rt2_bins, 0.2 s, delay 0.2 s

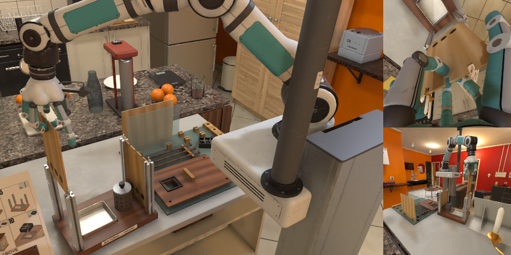R 426 562 426, -1 9 -100, -11 99 9, 2, tips 0 -9 133, 90 -29 145, 6 7 134, -6 7 134, -100 -32 140. Base. Camera -428 679 935, 70 -47 -53, -53 -84 5

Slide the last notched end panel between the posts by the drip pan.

0 128 128 119 128 128 128 255 128 126 130 128 128 128 130 130 130 126 130 130 128 128 128 128 128 128
